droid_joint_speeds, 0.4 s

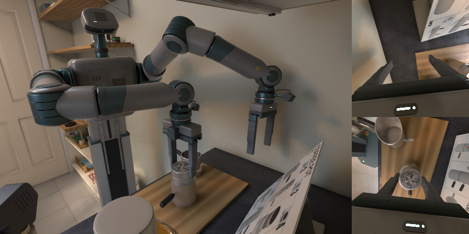R joints 89 4 -90 82 -91 90 155, 608 86 135, 0 0 -100, 98 22 0, 76. L joints 115 -11 131 83 65 65 133, 681 385 156, 5 -12 -99, 19 -97 12, 128. Torso joints 790. Camera 1102 -225 509, -82 49 -31, 52 85 -5

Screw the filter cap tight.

[0.00, 0.00, 0.00, 0.01, 0.00, 0.00, 0.01, 0.52, 0.00, 0.00, 0.00, 0.00, 0.00, 0.00, 0.00, 0.00, 0.000]
